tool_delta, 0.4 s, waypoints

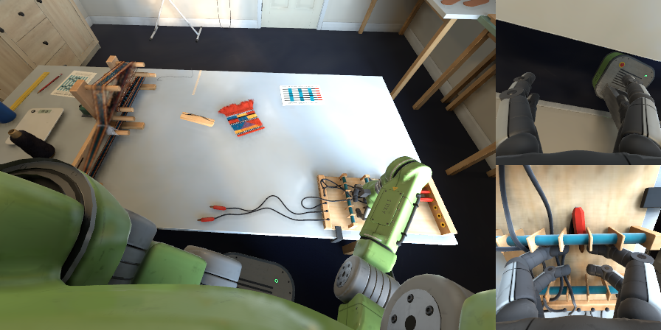R 413 712 245, 0 100 0, -5 0 -100, 23, tips 18 -20 130, 18 19 130, -18 19 130, -18 -20 130. L -470 644 109, 0 100 0, 99 0 15, 126, tips 18 74 147, 18 -74 147, -18 -74 147, -18 74 147. Base. Camera 1465, 0 86 51, 100 0 0

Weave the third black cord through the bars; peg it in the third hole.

R501499466500500500501t500500500i500500500m500500500r500500500 L500500500500500500500 B500500500
